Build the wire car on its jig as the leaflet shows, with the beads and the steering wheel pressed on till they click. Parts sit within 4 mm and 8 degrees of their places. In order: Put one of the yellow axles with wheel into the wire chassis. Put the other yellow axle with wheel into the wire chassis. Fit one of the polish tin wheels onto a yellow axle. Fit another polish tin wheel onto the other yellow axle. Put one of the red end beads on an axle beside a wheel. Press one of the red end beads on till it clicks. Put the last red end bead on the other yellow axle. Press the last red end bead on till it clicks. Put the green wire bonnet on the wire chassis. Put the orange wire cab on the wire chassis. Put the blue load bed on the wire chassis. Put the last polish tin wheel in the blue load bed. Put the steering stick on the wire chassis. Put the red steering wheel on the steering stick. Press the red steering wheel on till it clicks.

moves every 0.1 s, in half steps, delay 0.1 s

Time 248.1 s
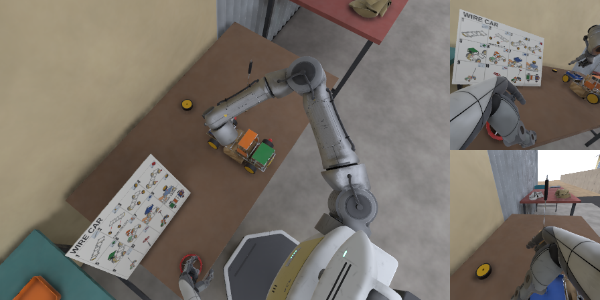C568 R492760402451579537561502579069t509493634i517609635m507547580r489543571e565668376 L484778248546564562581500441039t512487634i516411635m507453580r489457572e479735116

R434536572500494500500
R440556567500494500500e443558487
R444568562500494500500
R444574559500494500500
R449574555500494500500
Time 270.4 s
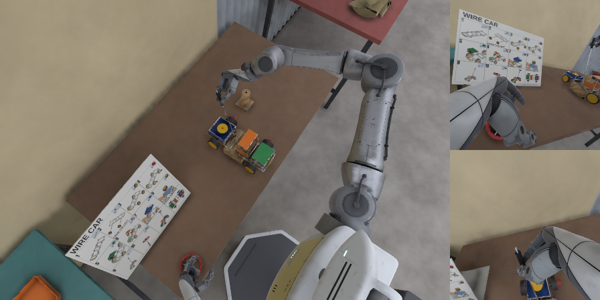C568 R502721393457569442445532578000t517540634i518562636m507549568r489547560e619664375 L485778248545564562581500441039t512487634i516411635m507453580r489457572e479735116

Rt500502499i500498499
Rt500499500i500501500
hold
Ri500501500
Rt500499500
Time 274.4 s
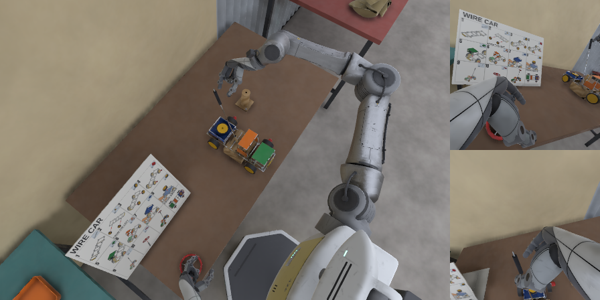C568 R505712398457569442445531578023t514523634i517579636m507547580r489543571e622680377 L485778248545564562581500441039t512487634i516411635m507453580r489457572e479735116

Re486554508
Re483562508 Le498502501
Re478568507
R500498497e472572506
Re471562504
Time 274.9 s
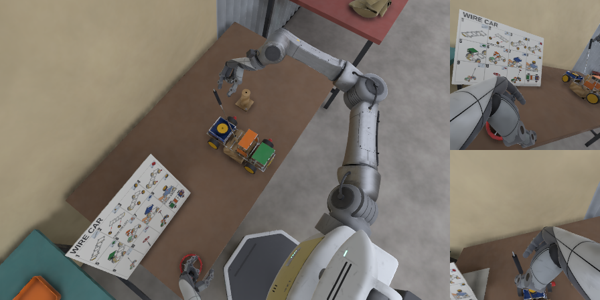C568 R505712398457569442445532578023t514523634i517579636m507547580r489543571e620692378 L485778248545564562581500441039t512487634i516411635m507453580r489457572e479735116

hold
hold
hold
R512500479504494505500 L483508490497494502500t500501500i500502500
R523504460507486512500 L462518483492490506500t501497500i500505500
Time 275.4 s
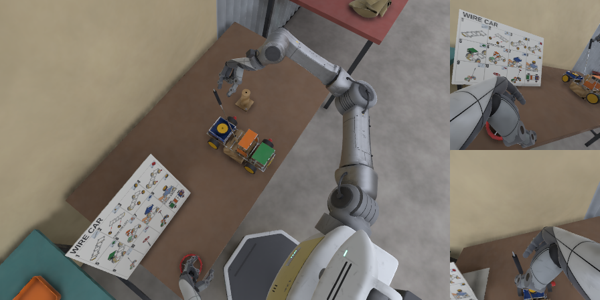C568 R505712397457569442445531577023t514523634i517579636m507547580r489543571e618700378 L484778248545564562581500441039t512487634i516411635m507453580r489457572e479735115

R535510444509482518500 L446526475489484508500t501494500i500505500
R539514439508480521500 L440530473488482511500t501492500i500505500
R539532436510478523500e556556468 L444528475490482510500t500499500i500504500
R538552437508478521500 L454524479490486507500t500499500
R534568442507480520500 L474514489494492505500t500499500
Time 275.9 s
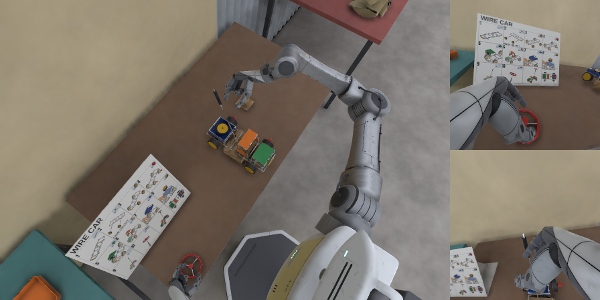C568 R514717383456567441429514569023t514523634i517579636m507547580r489543571e634711370 L470785242532573561588501452030t513482634i516418635m507453580r489457572e483735113

R532570449508482517500 Lt500501500
R528564457506484515500 Lt500494499i500508499m500500499r500500498
R522550466504488512500 L500498497t500499500i500501500m500501500r500500499
R512528479 Lt500495500i500504500
Lt500501500i500497500m500500501r500500501
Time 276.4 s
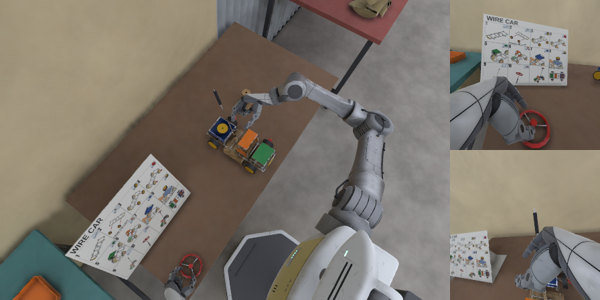C568 R521733372454565439420500560023t514523634i517579636m507547580r489543571e642727361 L468787241530574560589501454025t514479634i517422635m507453580r489457571e483736113

R500498497500498500500
hold
hold
L506512508t500499500
L509528516t501495500i500503500
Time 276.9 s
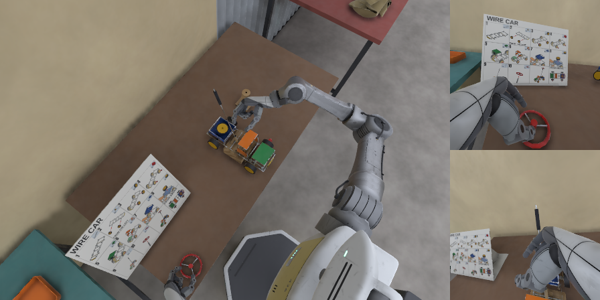C568 R521733372455564438419500559023t514523634i517579636m507547580r489543571e642727361 L468787241530574560589501454027t514479634i517420635m507453581r489457571e483736113

L513538520
L513536520i500503500
L509530516t500497500i499503500
L508522511i499503500
L504512505t501497500i500503500
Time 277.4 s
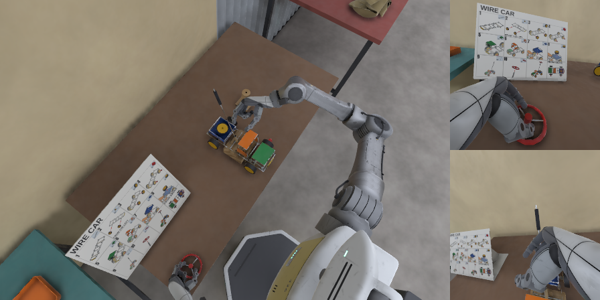C568 R521733372455564438419500559023t514523634i517579636m507547580r489543571e642727361 L470796246530574560589501454019t515474634i516424635m507453581r489457572e487746119

L503504500t500497500i500504500
hold
Lt501497500i500504500
Li500504500
Lt500497500i500504500
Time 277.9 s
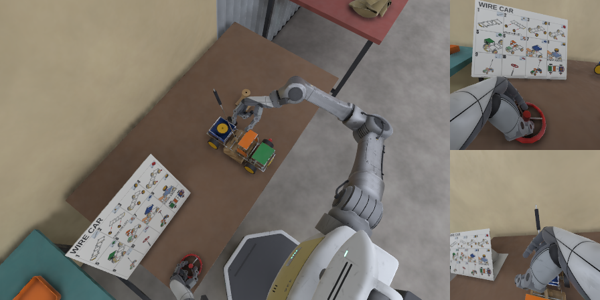C568 R521733372455564438419500559023t514523634i517579636m507547580r489543571e642727361 L471797247530574560589501454013t515470634i516428635m507453581r489457572e487747119

Li500504500
Lt500497500i500504500
L499500498t500497500i500504500
L498500497i500504500
Lt500502500i501505500
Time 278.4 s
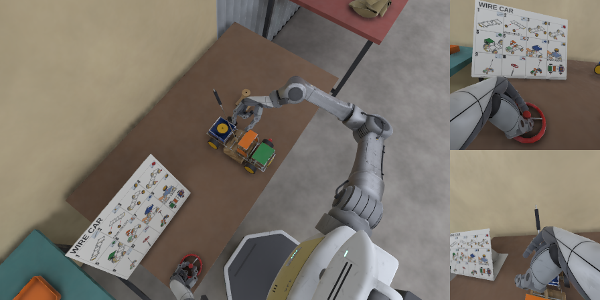C568 R521733372455564438419500559023t514523634i517579636m507547580r489543571e642727361 L471797247530574560589501454006t516466634i517434635m507453581r489457572e487747119

Lt500498499i500503499m500500499
Lt501491498i501508497m500500497r500500497
Lt502484495i502512495m500500496
Lt501484495i502512495r500500497
Lt501485495i502513495m500500497r500500497
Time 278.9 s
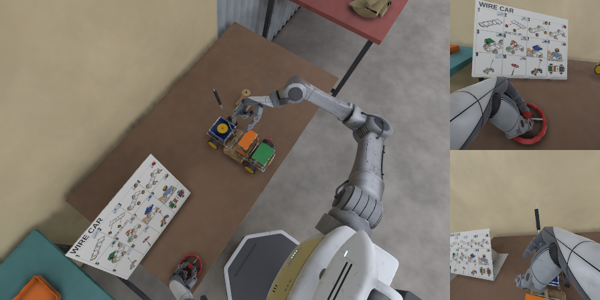C568 R521733372455564438419500559023t514523634i517579636m507547580r489543571e642727361 L470797247530574560589501454004t516465633i517437635m507453577r489456569e487747119

Lt501486496m500500497r500500497
Lt501486496m500500497r500500497
Lt501486496m500500497r500499497
Lt501486496m500500497r500499497
Lt501486496m500500497r500499497
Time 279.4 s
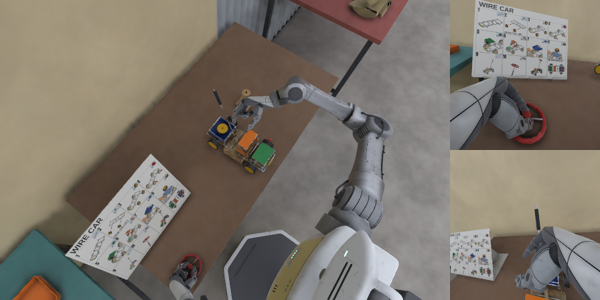C568 R521733372455564438419500559023t514523634i517579636m507547580r489543571e642727361 L470797247530574560589501454004t516465634i517436635m507453573r489456564e487747119

L502494499t501486496m500500497
L502486499t501486496m500500497r500499498
L501470502t501486496m500499497
L504452509t501486496r500498499
L506436528t501486496
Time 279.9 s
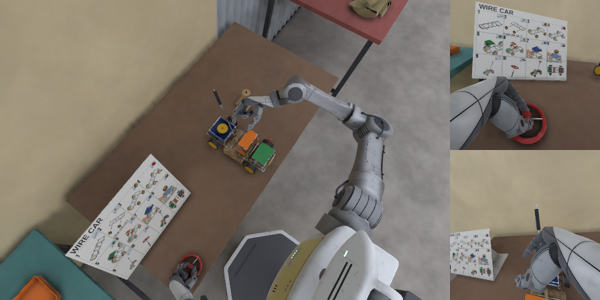C568 R521733372455564438419500559023t514523634i517579636m507547580r489543571e642727361 L471793247530574560589501454004t516465634i517436635m507452568r489454561e486746119

L509424553499500498500t501486496
L510416570t501485496
L512414576499502498500t501485496
L511416579498502497500t501486496
R502498496 L512418583498502497500t501486495
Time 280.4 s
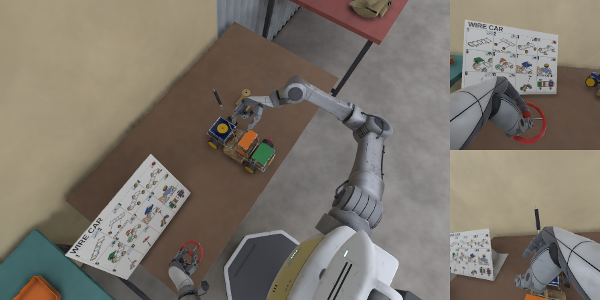C568 R521733372455564438419500559023t514523634i517579636m507547580r489543571e642727361 L473773262531575559589500454004t516465634i517436635m507451568r489453560e474756138

L515422586496502495500t501486495
L514428589496502495500t501486495
L514434592495502494500t501486496
L513438595495502494500t501486496i502513496e451498659
L512438596495502494500t501486496e460488657
